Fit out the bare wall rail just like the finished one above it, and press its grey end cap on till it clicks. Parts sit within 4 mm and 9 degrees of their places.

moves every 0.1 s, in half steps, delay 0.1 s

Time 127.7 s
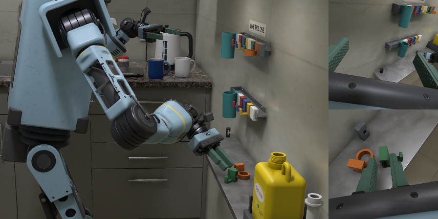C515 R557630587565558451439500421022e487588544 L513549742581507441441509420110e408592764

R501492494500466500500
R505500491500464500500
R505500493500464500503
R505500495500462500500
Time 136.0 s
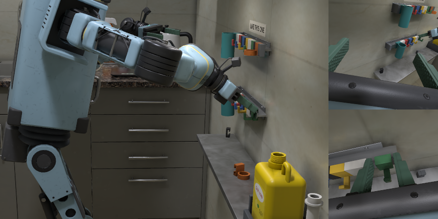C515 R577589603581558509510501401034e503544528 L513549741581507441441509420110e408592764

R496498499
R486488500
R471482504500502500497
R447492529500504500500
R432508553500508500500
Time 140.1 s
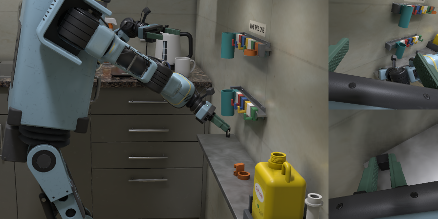C515 R570633691579557480475500403019e499572636 L513549741581507441441509420110e408592764

hold
R498484498
R495470493500498500500
R485470478
R473476464500496500500
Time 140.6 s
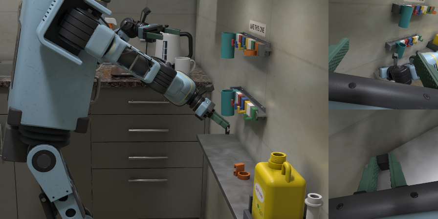C515 R568628689580557481476500403019e505573629 L513549742581507441441509420110e408592764

R466478455500494500500
R464474442500494500500e543502415
R462470430500494500500
R467466418498494500500
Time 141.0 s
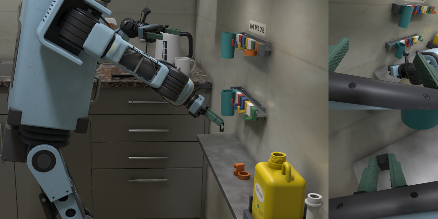C515 R560622677581557485482501402019e514574610 L513550742581507441441509420110e408592764

R477464410498494500500
R488464403500492500500
R498466401500492500500
R502468401498494500500
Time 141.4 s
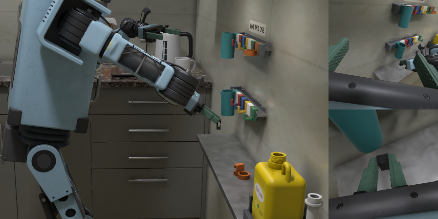C515 R557615657581557490487501401019e519571587 L513549741581507441441509420110e408592764

R504466402498494500500
R504466402500494500500
R504466402500492502500
R502468403500492502500
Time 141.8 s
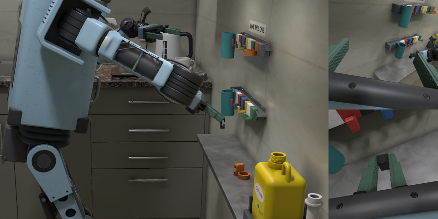C515 R558607636582557494493500400019e519564563 L513549741581507441441509420110e408592764

R502466403500494500500
R502466403500494500500e465448396
R504466402500492500500
R506466402500492500500
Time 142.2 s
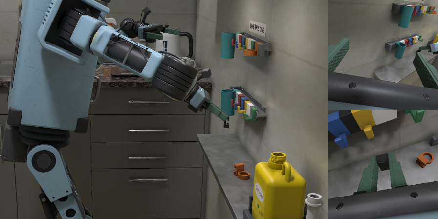C515 R559600615582557499498500400019e511553540 L513549742581507441441509420110e408592764

R512468403500492500500
R527472409500492500500
R545476414500492500500
R561480426500492500500
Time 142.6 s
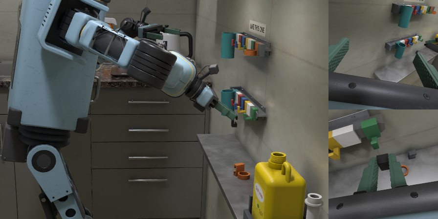C515 R564594595582557504505500400019e496543522 L513549741581507441441509420110e408592764

R569480441500492500500
R561482466500494500500
R545484494
R527492510
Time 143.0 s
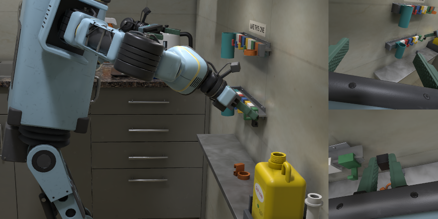C515 R577590587582557507509500400019e493539519 L513549741581507441441509420110e408592764

R511496508
hold
hold
hold
